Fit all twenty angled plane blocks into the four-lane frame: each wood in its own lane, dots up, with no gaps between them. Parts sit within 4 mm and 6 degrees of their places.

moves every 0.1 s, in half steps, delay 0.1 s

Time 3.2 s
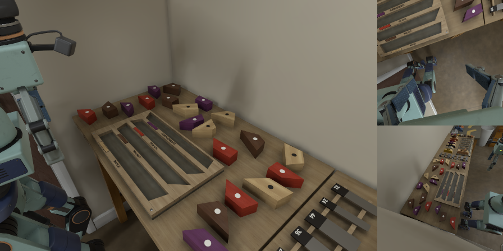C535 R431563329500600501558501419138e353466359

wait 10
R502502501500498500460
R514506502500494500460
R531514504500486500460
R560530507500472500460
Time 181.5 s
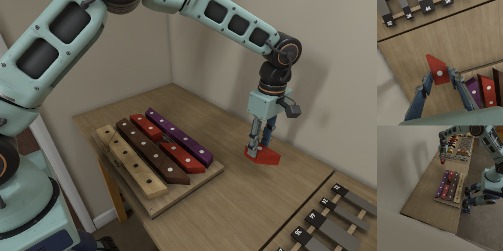C535 R545605372498600501419499441044e468499355

R387500550497498505500
R387500550497498505500
R385500549497498505500
R385498549
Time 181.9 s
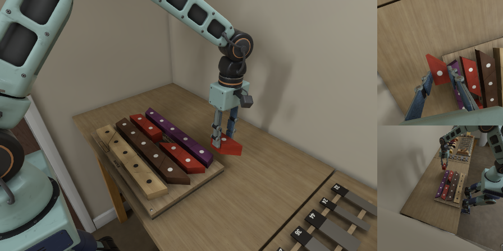C535 R520605383495600499420496440044e453489358

R388498548498498504500
R385500549497498505500
R385500551496498505500
R396498546
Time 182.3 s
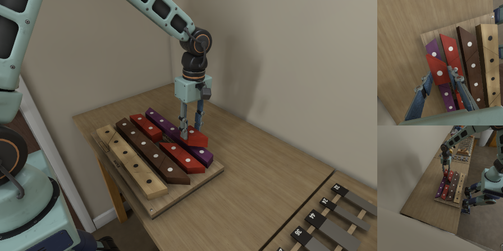C535 R495605393493600497421493439044e439483359

R408500540498498504500
R433506528
R460510519
R482512509501500503500
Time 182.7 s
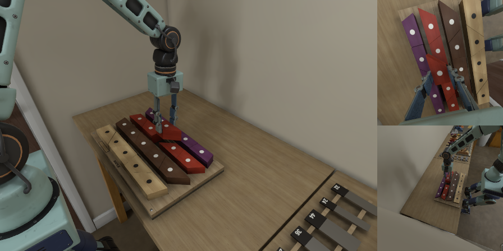C535 R475606402492600495422490438044e430480360

R495512502
R500508500
hold
hold
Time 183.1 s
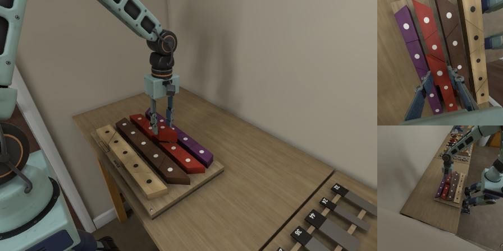C535 R473608403491599495422490438044e430481361

R500504500
R499508502
R499512502
R500514500
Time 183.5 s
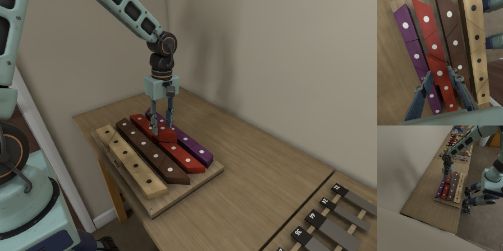C535 R473609403491599495422490438044e430482361

R498516499
R496516498
R495516497
R494514499
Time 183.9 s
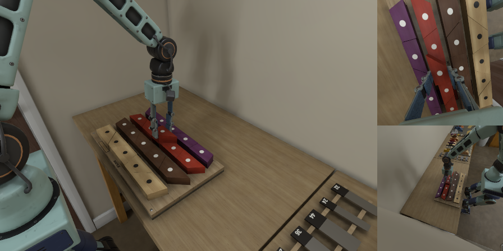C535 R472612403491599495422490438044e431483363

R497512501
R500512500
R504510502
R505508503
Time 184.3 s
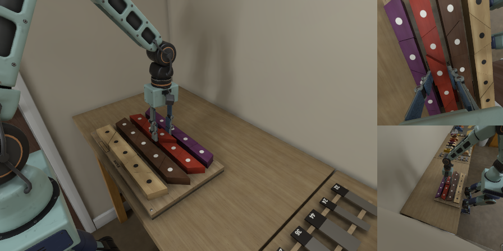C535 R472616403491599495422490438044e432484364

R500510500504500495500
R497512496510500489500
R495510497511500487500
R496510498506500492500
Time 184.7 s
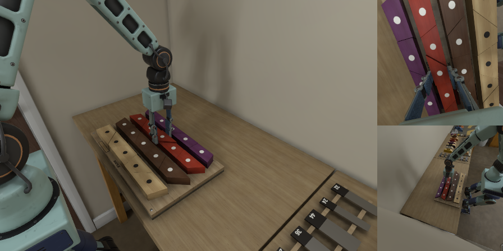C535 R471618402496600500422497437044e431483364

R498508499502500496500
R498502499
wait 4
R498502499
hold
hold
R498502499500500500510
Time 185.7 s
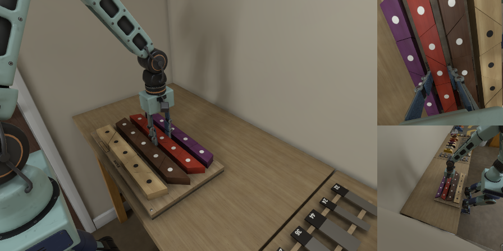C535 R471619402498600501422500438044e430482363

R498502499500500500505
hold
hold
R500494500
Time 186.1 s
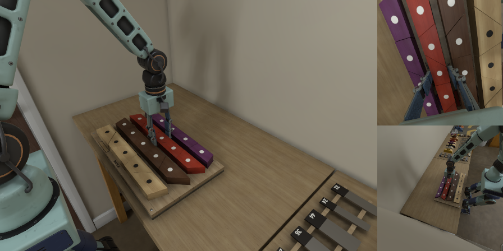C535 R471620402498600501422500438049e430482363

R502480501
R499462497
R495446493
R486432478500500500540
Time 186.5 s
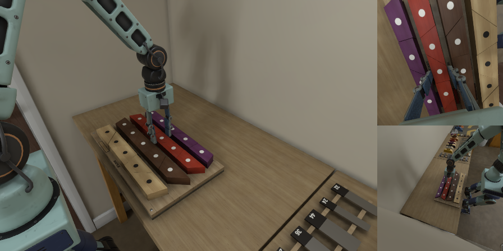C535 R471617402498600501422500438049e428480360

R473416458498500499540
R467412449498500499540
R466420450
R474440461
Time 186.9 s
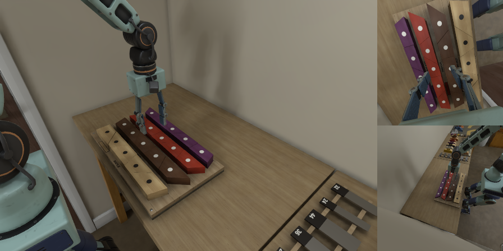C535 R466598394499600502422500437070e421471344

R486468478
R495488493
hold
hold
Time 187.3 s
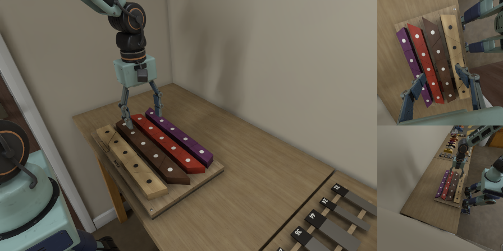C535 R462590389499600501422500437090e418468332

hold
hold
hold
hold
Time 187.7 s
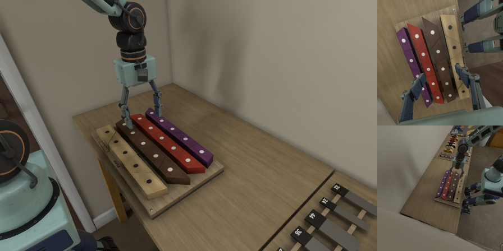C535 R462590389499600501422500437090e418468333

hold
hold
hold
hold
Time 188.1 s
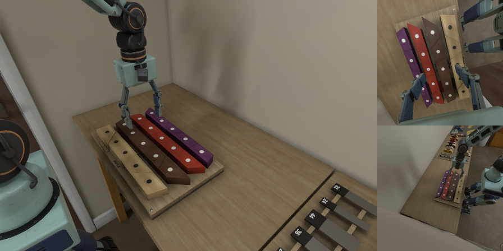C535 R462590389499600501422500437090e418468333

done
